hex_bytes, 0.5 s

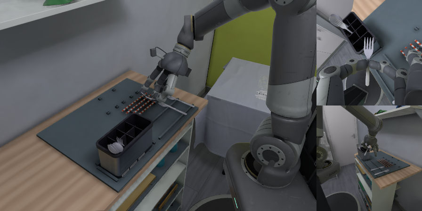R 5 513 712, -44 77 -46, -28 37 89, 0, tips 0 -15 158, 30 96 176, 0 8 160, -30 97 175. Base. Camera 681, 1 60 80, 100 -2 0

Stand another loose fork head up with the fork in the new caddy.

AD8387983A3BB5931FFFF8008008008008008008008008008007D480E800800800
